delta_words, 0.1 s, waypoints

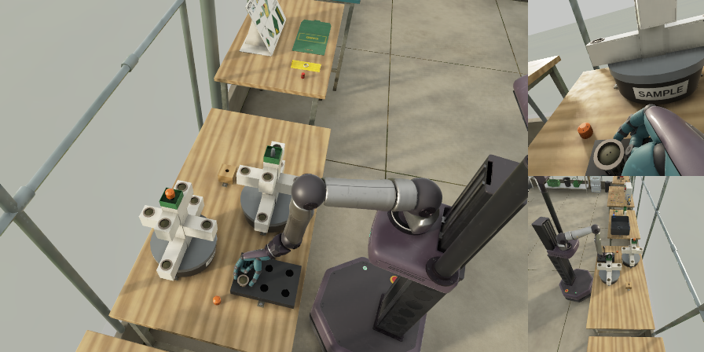R -48 1308 566, -32 64 -70, -91 0 41, 29, tips 15 16 124, 15 77 125, 6 44 75, -10 40 66, -21 39 59. Base. Camera 1359, 2 78 63, 100 -2 0

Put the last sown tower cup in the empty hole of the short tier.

R right 0 tipaway 0 close 7t500505500i500495500m500500500r500502498l500500500 B500499500
